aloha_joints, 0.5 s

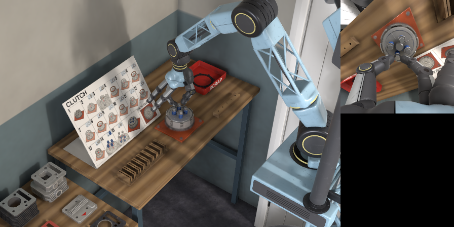R joints -22 29 -26 110 17 45 -71, 669 14 118, 0 0 -100, 54 84 0, 14, tips 0 -20 176, 30 124 157, 0 18 178, -30 125 157. Torso joints 486. Base. Camera -359 1367 1486, 48 -60 -65, -78 -63 1
[-0.384, 0.506, -0.450, 1.924, 0.299, 0.778, -1.232, 0.09, 0.000, -0.020, 0.176, 0.030, 0.124, 0.157, 0.000, 0.018, 0.178, -0.030, 0.125, 0.157, 0.486, 0.000, 0.000, 0.000]

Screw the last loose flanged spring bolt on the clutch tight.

[-0.186, 0.474, -0.200, 1.928, 0.128, 0.748, -2.068, 0.09, 0.000, -0.020, 0.176, 0.030, 0.125, 0.157, 0.000, 0.017, 0.178, -0.030, 0.125, 0.157, 0.487, 0.000, 0.000, 0.000]
